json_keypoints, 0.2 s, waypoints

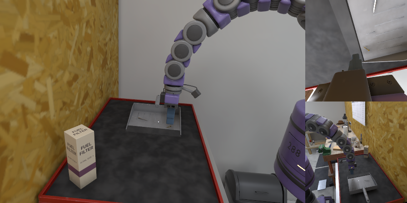R 531 -237 55, -1 1 -100, -30 -95 -1, 0. Camera 703 461 427, -13 -92 -38, -99 11 6
{"arm": {"points": [532.1, -238.5, 175.1, 534.3, -227.5, 55.2, 528.3, -246.6, 55.0]}}

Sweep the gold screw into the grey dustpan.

{"arm": {"points": [530.3, -244.1, 172.3, 533.8, -228.9, 52.9, 528.0, -248.1, 52.0]}}
